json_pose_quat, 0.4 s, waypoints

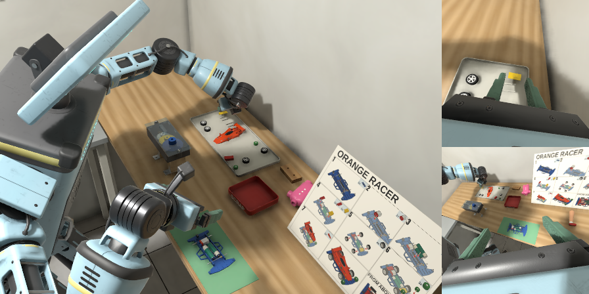R 434 -228 373, 35 71 -61, 85 -51 -10, 110. L 492 610 58, -31 66 -68, 91 42 -1, 41. Base. Camera 517 -883 1039, -3 78 -62, 100 2 -2
{"right": {"position": [0.434, -0.228, 0.373], "rotation": [0.255, -0.791, -0.423, -0.360], "gripper": 0.110}, "left": {"position": [0.492, 0.610, 0.058], "rotation": [0.337, -0.495, -0.772, -0.212], "gripper": 0.041}, "base": [0.000, 0.000, 0.000]}

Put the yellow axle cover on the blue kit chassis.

{"right": {"position": [0.435, -0.228, 0.373]}, "left": {"position": [0.479, 0.640, 0.025], "rotation": [0.338, -0.496, -0.771, -0.212]}}
